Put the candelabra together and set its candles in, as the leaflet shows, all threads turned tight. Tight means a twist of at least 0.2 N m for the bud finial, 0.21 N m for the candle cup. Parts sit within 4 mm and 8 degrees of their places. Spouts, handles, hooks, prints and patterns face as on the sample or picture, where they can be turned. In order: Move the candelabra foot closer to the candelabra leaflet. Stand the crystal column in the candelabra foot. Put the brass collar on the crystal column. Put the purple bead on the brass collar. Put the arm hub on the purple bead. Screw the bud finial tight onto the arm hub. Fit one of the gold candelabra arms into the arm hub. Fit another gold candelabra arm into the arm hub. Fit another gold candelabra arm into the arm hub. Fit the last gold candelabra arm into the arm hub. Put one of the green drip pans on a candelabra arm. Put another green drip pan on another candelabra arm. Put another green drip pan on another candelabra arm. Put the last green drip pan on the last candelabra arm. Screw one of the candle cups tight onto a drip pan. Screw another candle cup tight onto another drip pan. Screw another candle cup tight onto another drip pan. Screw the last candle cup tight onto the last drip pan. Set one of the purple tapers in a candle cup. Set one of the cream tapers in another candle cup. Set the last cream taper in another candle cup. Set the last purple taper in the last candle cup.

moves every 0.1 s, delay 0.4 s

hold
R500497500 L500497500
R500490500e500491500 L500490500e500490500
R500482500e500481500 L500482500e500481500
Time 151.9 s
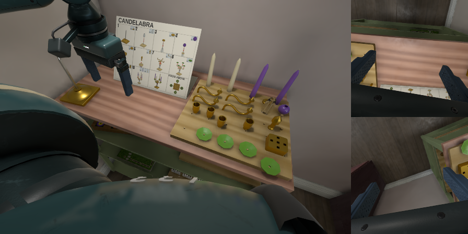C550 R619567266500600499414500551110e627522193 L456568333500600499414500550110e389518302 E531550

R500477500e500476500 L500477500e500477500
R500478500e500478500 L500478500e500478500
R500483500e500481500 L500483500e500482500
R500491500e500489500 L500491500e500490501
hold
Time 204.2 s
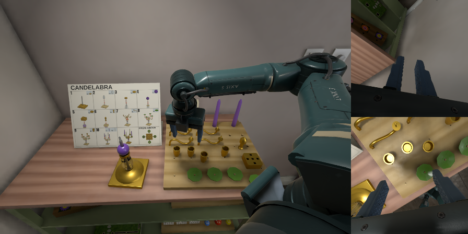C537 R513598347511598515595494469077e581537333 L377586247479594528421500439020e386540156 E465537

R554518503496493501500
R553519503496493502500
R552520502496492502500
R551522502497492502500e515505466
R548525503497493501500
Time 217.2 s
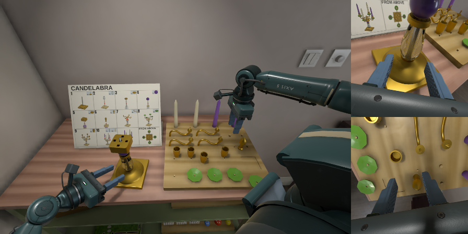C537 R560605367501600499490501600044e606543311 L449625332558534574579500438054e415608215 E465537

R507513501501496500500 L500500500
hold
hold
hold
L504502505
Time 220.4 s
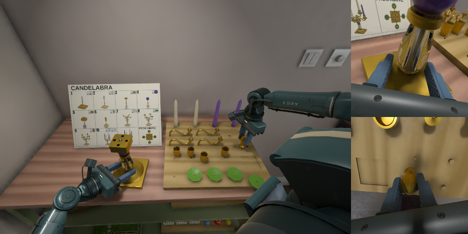C537 R574624370501600499467501594026e608543309 L456630342558532575579501438055e422609225 E465537

hold
hold
hold
R500501501
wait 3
R497493500500498500500
R492485499500495500500
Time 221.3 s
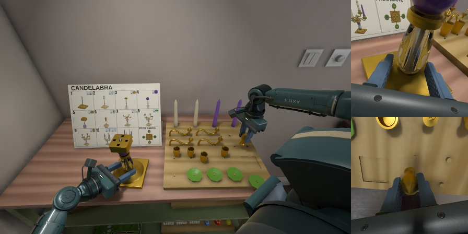C537 R574622370501600499467501594026e608543309 L457630342558532575579501438055e422609225 E465537

R480476496500488500500
R468471493500481500500
R459469491500475500500
R454471490499472500500
R453474490499471500500
R453477490499471501500
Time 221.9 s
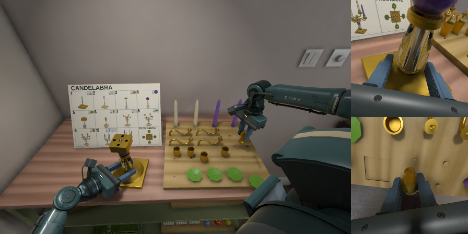C537 R572618369501600499462501592026e608543308 L456630342558532575579501438055e422609225 E465537

R452478490500470501500
R452479490500470500500e479493522
R453480489500471500500e476489524 Le501498500
R452482489499471500500
R453483490500471500500
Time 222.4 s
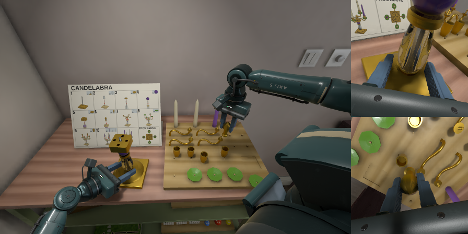C537 R547601363501600500420501560026e603542315 L457630342558532575579501438055e422609225 E465537

R453483490500471501500
R453484489500471501500
R453484489499471500500e464487520
R452485490500471500500e459486519
R452485490500471500500e460487516
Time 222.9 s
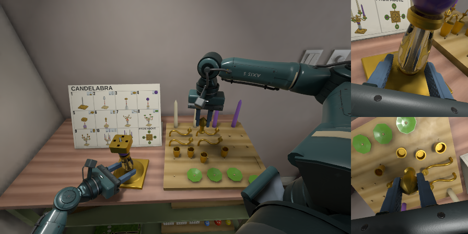C537 R522592357501600500400501509026e590538328 L457631342558532575579501438055e423609225 E465537

R453487489500471500500
R453488490500471500500
R453490490500471501500
R453491490500471501500
R453492490500471500500
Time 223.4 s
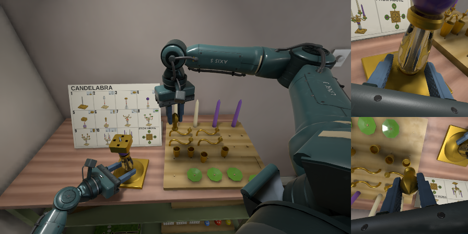C537 R497583351501600500410501457026e570531338 L457630342558532575579501438055e422609225 E465537

R453494490500470500500
R454499490500471500500e456496498
R459504491500475501500e461497496
R471509494500482501500e473502497
R485512497500490500500
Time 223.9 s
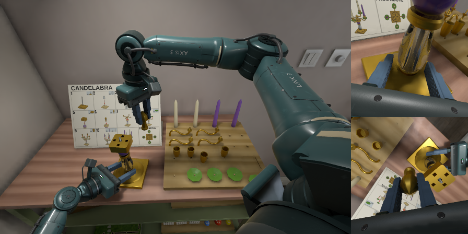C537 R472577346501600501445501417026e546528342 L456630342558532575579501438055e422609225 E465537

R494509499500496500500
hold
hold
hold
hold
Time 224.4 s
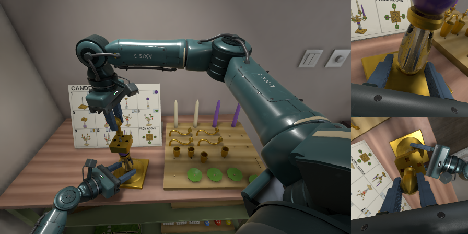C537 R454580341501600500481501402026e529528341 L457630342558532575579501438055e423609225 E465537

hold
R501499502
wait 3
R499504500
R499507500500500501500
R499509500
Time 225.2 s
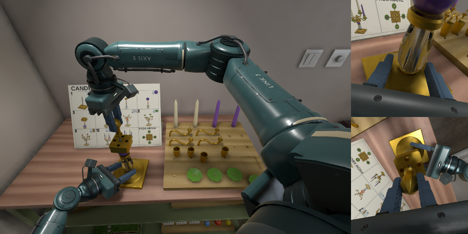C537 R454580341501600501482501402026e528529341 L457630342558532575579501438055e423609225 E465537

R500508501
R500508501
R500509501
R500508501
R500506501501500500500
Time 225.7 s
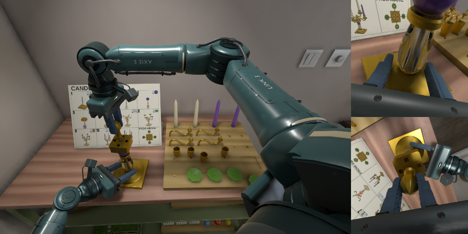C537 R454583341500600501482501402026e528530341 L457630342558532575579501438055e423609225 E465537

R499503501
hold
hold
R499502501500525500500
R499502501500550500500
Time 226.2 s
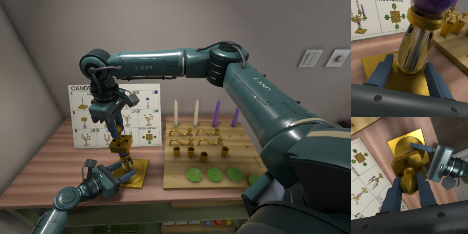C537 R454586341500600501482501402026e529532341 L456630342558532575579501438055e422609225 E465537

R499502501500560500500
R499502501500561500500
R499502501500562500500e500495499
R499502501500563500500
R499502501500562500500
R499502502500562500500
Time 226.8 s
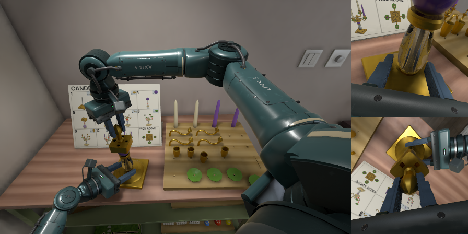C537 R454586341500600501432501426026e528531341 L456630342558532575579501438055e422609225 E465537

R499502502500562500500e501495499
R499502502500562501500
R499502502500562501500
R499502502500562501500
R499502502500562501500e500494499
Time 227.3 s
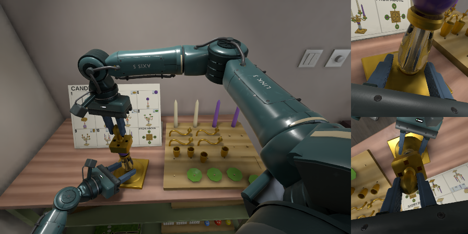C537 R454586341501600501404501529026e527529341 L456630342558532575579501438055e422609225 E465537

R499502502500561501500
R499502502500562501500
R499502502500562501500
R499502501500562500500e501493498
R499502501500562500500
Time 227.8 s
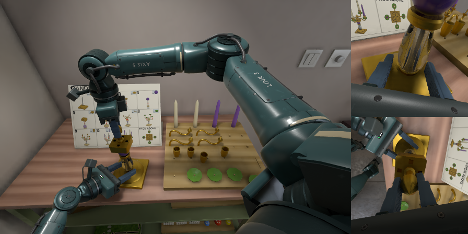C537 R454586341502600500483500599026e527527340 L456631342558532575579501438055e423609225 E465537

R499502501500562500500
R499502501500562500500
R499502501500562500500
R499502501500561500500e499490497
R499502501500562500500
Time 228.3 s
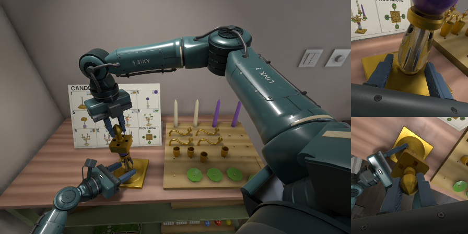C537 R454586341501600499582500558026e527523340 L456630342558532575579501438055e422609225 E465537

R499502501500562500500
R499502501500562500500
R499502501500558500500
R499502501500537500500
R499502501500515500500
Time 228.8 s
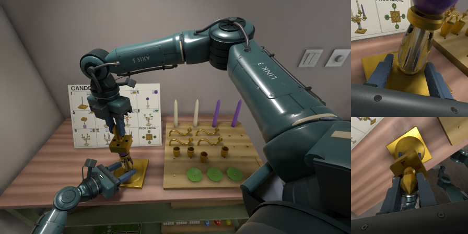C537 R454586341500600500588500452026e527519339 L456630342558532575579501438055e422609225 E465537

hold
hold
R499502501500500500513
hold
hold
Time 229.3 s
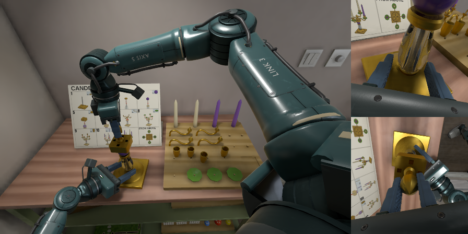C537 R454586341500600500530501404026e527516338 L456630342558532575579501438055e422609225 E465537

hold
R500501501500496500500
R500501501500476500500
R500500501500455500500
R500500501500445500500
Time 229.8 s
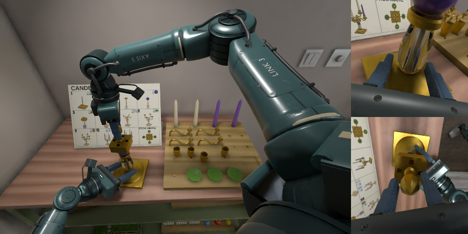C537 R454587341500600500529501404039e527516337 L457630342558532575579501438055e422609225 E465537

R500500500500443500500e501505502
R500501501500442500500
R500501501500442500500
R500501501500442500500
R499500500500442500500
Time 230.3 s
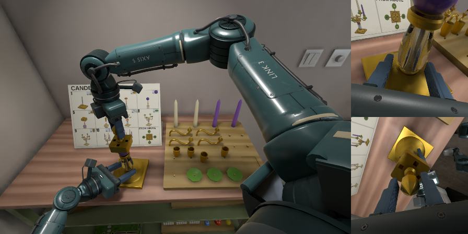C537 R454587341499600500574500433039e528519338 L457630342558532575579501438055e422609225 E465537

R499500500500442500500
R500501500500442500500e500504501
R500501501500442500500
R500501501500442500500
R500501501500442500500
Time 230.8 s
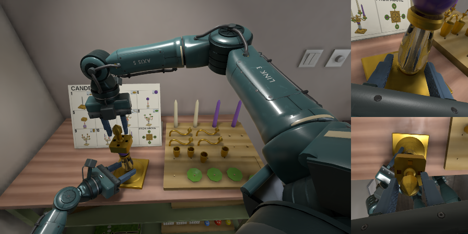C537 R454587341500600499595500532039e528523340 L457630342558532575579501438055e422609225 E465537

R500500501500442500500
R500500500500442500500
R500501500500443500500e500501500
R500501501500442500500
R499500501500442500500
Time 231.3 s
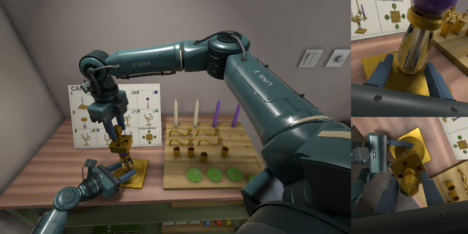C537 R454587341501600500519500598039e527526340 L457630342558532575579501438055e423609225 E465537

R500501501500442500500
R500500501500442500500
R500500501500442500500
R500501500500443500500
R500501500500442500500e500500500
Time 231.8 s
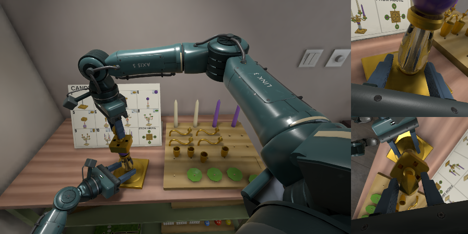C537 R454587341502600501424501565039e527528341 L457630342558532575579501438055e422609225 E465537

R500500501500441500500
R500500501500442499500
R500501501500446499461
R499501501500466500500
R500501501500487500500
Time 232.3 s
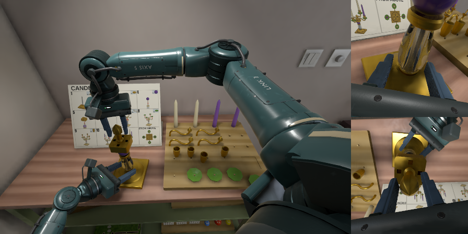C537 R454587341500600501406501465039e528530341 L457630342558532575579501438055e422609225 E465537

hold
R500500501500500500500
hold
hold
hold
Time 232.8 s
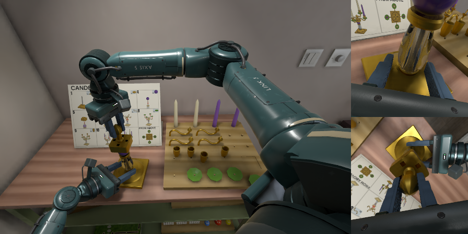C537 R454586341500600501453501412026e528531341 L457630342558532575579501438055e422609225 E465537

R500500501500524500500
R500500501500547500500
R500500501500557500500
R500500501500557500500e499494499
R500501500500558500500
R500501500500559500500
R499501500500558500500
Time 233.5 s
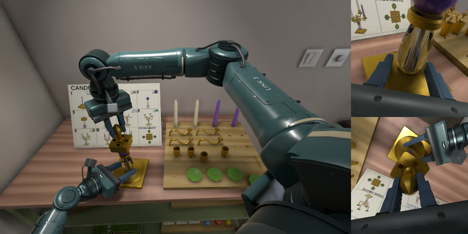C537 R454586341500600501427501432026e528531341 L457630342558532575579501438055e422609225 E465537

R499501500500557500500
R499501501500558500500e500494499
R499501501500558501500
R499501501500558501500
R499501501500557501500
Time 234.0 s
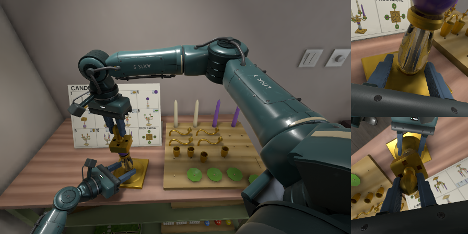C537 R454587341501600501408501540026e528529341 L456630342558532575579501438055e422609225 E465537

R498501501500558501500
R498501501500558501500e500492498
R498501502500558501500
R498501502500558501500
R499501502500558501500
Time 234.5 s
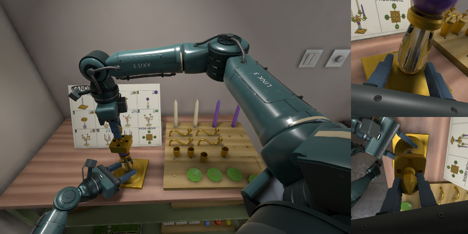C537 R454587341502600500489500599026e528527341 L456631342558532575579501438055e422609225 E465537

R499501502500558500500
R499501502500558500500
R499501502500558500500
R499501502500558500500e500492498
R499501502500558500500
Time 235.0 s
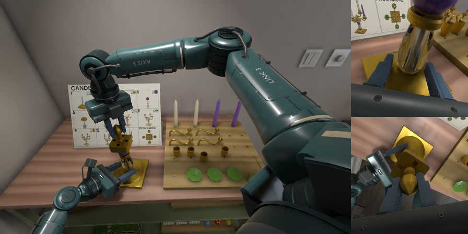C537 R454587341501600499581500558026e528524340 L457630342558532575579501438055e422609225 E465537

R500501502500558500500
R500501502500558500500
R500501502500558500500
R500501502500554500500e498490496
R500501502500534500500
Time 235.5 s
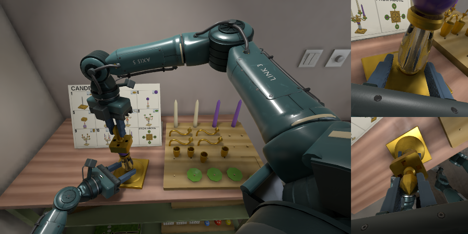C537 R454587341500600500591500458026e528521339 L456630342558532575579501438055e422609225 E465537

R500501502500513500500
hold
hold
R500501502500499500513
hold
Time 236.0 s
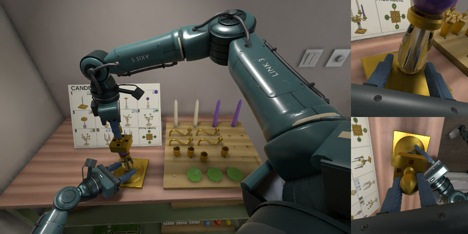C537 R454587341500600500530500405026e527516338 L457630342558532575579501438055e422609225 E465537

hold
hold
R500500500500496500500
R500500500500477500500
R500501500500455500500
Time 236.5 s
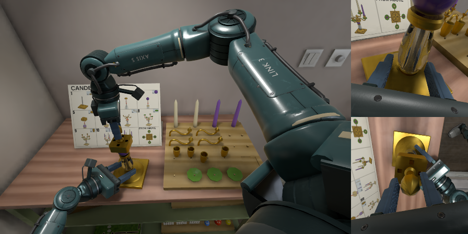C537 R454587341500600500529501404036e527516337 L457630342558532575579501438055e422609225 E465537

R500501501500444500500
R500500501500442500500
R500500501500442500500
R500501500500442500500
R499501500500442500500e500504501
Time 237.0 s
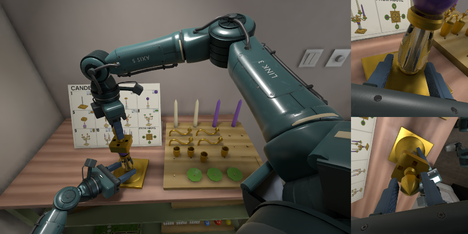C537 R454587341500600500567500426039e527518338 L457630342558532575579501438055e422609225 E465537

R500500501501442500500
R499500501501442500500
R500501500500442500500
R500501500500442500500
R500500501500442500500
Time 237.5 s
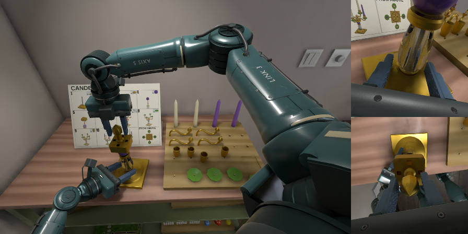C537 R454587341500600499598500522039e528522339 L457630342558532575579501438055e422609225 E465537

R500501501500442500500e499504501
R500501501500443500500
R500500500500442500500
R500500500500442500500
R500501501500442500500
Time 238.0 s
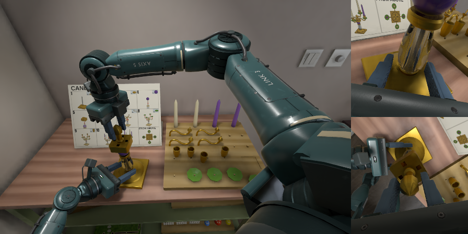C537 R454587341501600500529500596039e528526340 L457630342558532575579501438055e422609225 E465537

R500501501500442500500e498501500
R500501501500442500500
R500500501500442500500
R500500501500442500500
R500501501500442500500
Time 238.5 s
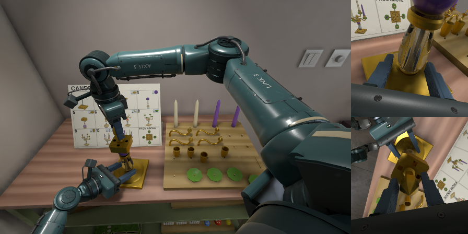C537 R454587341501600500431500572039e528529341 L457630342558532575579501438055e422609225 E465537

R500501500500442500500
R500500501501442500500
R499500501501442500500e500500500
R499501501500446499461
R499501500500466499500
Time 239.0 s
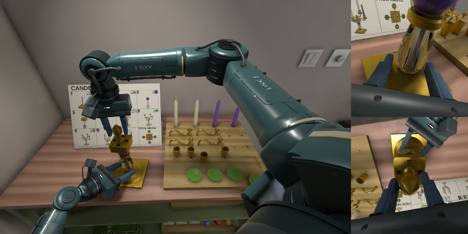C537 R454587341501600501401501486039e528530341 L457630342558532575579501438055e422609225 E465537

R500501500500487500500
hold
R500500501500504500500
R500500501500522500500
R500501501500541500500
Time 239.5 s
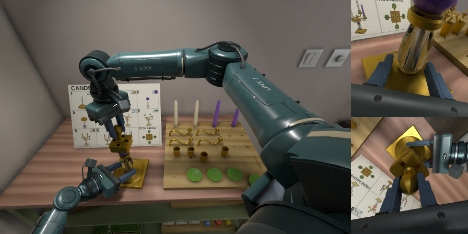C537 R454587341500600501453501412026e528531341 L457630342558532575579501438055e422609225 E465537

R500501500500550500500
R500501500500552500500
R500501500500553500500e500494499
R500501500500553500500
R500501500500553501500
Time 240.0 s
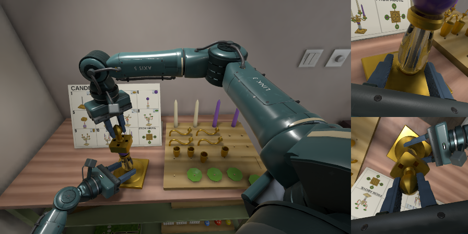C537 R454587341501600501423501436026e528531341 L457630342558532575579501438055e422609225 E465537

R499501500500552501500
R499501500500552501500
R499501500500552501500
R499501500500552501500e500494499
R499501500500549501500
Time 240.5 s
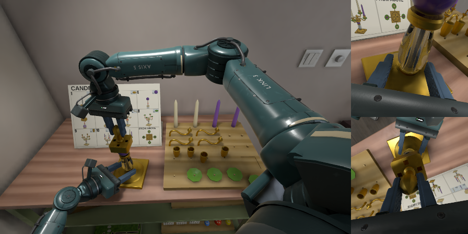C537 R454587341501600501404501527026e528529341 L457630342558532575579501438055e422609225 E465537

R498501501500531500500
R498501501500512500500
hold
hold
R498501501500522500500
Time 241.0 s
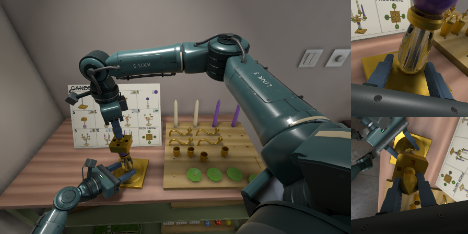C537 R454587341502600500461501592026e528527340 L456630342558532575579501438055e422609225 E465537

R498501501500544500500
R498501501500554500500
R498501501500554500500
R498501501500555500500
R498501502500555500500e499492498
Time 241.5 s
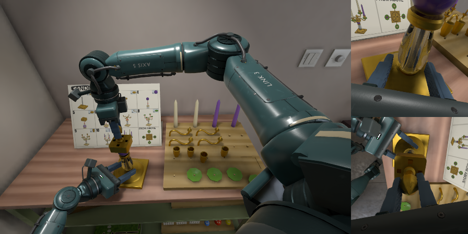C537 R454587341502600500486500599026e527527340 L456630342558532575579501438055e422609225 E465537

R499501502500555500500
R499501502500551500500
R499501502500532500500
R499501502500513500500 L500506499
hold
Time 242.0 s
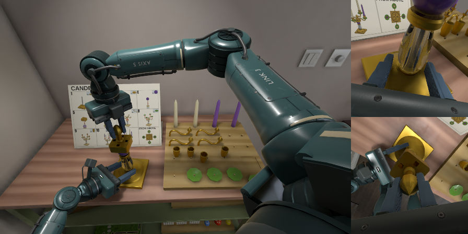C537 R454587341501600499576500565026e528525340 L456630342558532575579501438055e422609225 E465537

hold
R499501502500521500500
R499501502500543500500
R499501502500554500500
R500501502500555500500
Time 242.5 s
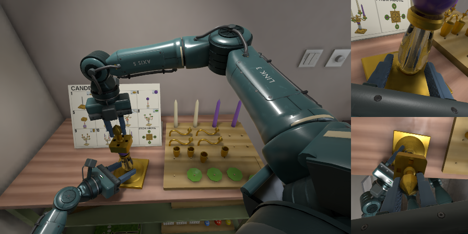C537 R454587341500600499595500531026e528523340 L456630342558532575579501438055e422609225 E465537

R500501502500554500500
R500501502500554500500e499491497
R500501502500555500500
R500501502500552500500
R501501502500533500500
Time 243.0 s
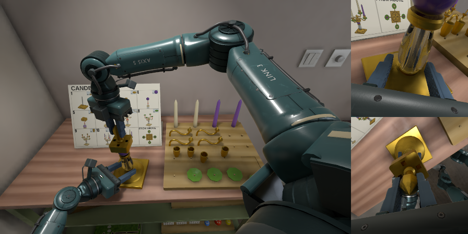C537 R454587341500600500589500454026e528521339 L457630342558532575579501438055e423609225 E465537

R501501501500513500500
hold
hold
R501501501500500500513
hold
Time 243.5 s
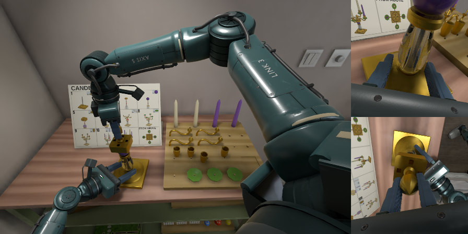C537 R454587341500600501531501405026e527517338 L457630342558532575579501438055e423609225 E465537

hold
hold
R499500501500496500500
R499500501500478500500
R500500501500458500500
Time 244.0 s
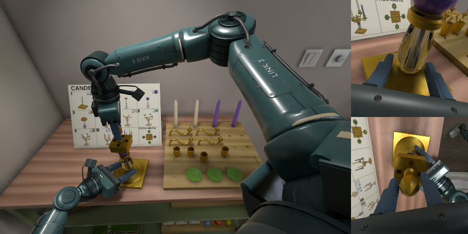C537 R454587341500600501529501404038e527517338 L457630342558532575579501438055e422609225 E465537

R500501501500448500500
R500501500500447500500
R500501500500447500500
R500500500500446500500e500503501
R499500501500446500500
